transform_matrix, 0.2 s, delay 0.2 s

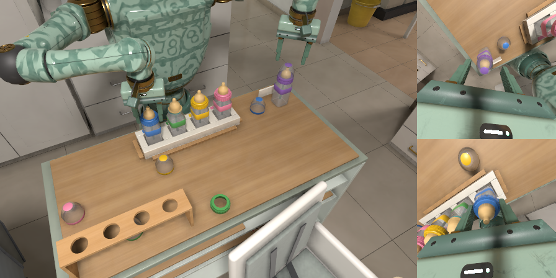R 444 -192 137, 0 0 -100, -32 -95 0, 54. L 486 269 223, 0 -1 -100, -70 -71 0, 66. Base. Camera 1050 -308 725, -58 30 -76, 46 89 0
right matrix: 0.946 -0.325 0.001 0.444 -0.325 -0.946 -0.001 -0.192 0.001 0.000 -1.000 0.137; gripper: 0.054
left matrix: 0.709 -0.705 0.005 0.486 -0.705 -0.709 -0.006 0.269 0.008 0.001 -1.000 0.223; gripper: 0.066
base: 0.000 0.000 0.000

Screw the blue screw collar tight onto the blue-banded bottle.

right matrix: 0.798 -0.603 -0.002 0.444 -0.603 -0.798 -0.003 -0.191 0.000 0.003 -1.000 0.137; gripper: 0.050
